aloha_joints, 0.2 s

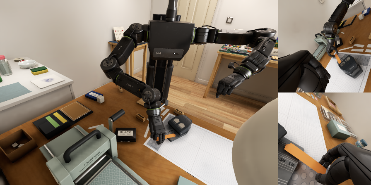R joints 56 31 -74 85 36 -56 45, 595 -92 25, 0 0 -100, 96 28 0, 19, tips 13 23 104, 20 54 105, 5 55 105, -8 34 54, -18 33 49. L joints 102 64 -111 110 119 -35 -37, 497 176 204, 8 -17 -98, -41 89 -19, 0, tips 18 -37 67, 15 -41 105, 5 -37 63, -9 -34 55, -19 -32 50. Torso joints 685. Base. Camera 999 -198 520, -85 2 -53, 0 100 4
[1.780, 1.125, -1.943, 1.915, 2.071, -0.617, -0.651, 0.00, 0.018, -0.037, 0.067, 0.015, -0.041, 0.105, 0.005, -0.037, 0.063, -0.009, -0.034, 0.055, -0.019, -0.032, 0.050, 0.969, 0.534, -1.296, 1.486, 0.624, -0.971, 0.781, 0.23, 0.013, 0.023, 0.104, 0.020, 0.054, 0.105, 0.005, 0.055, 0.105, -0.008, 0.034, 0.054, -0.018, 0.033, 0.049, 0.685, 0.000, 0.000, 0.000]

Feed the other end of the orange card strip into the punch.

[1.780, 1.125, -1.943, 1.915, 2.071, -0.617, -0.651, 0.00, 0.018, -0.037, 0.068, 0.014, -0.041, 0.105, 0.005, -0.037, 0.063, -0.009, -0.034, 0.055, -0.019, -0.032, 0.051, 0.986, 0.554, -1.287, 1.507, 0.651, -0.989, 0.766, 0.05, 0.013, 0.026, 0.104, 0.020, 0.053, 0.105, 0.005, 0.053, 0.105, -0.009, 0.034, 0.055, -0.018, 0.033, 0.049, 0.685, 0.000, 0.000, 0.000]
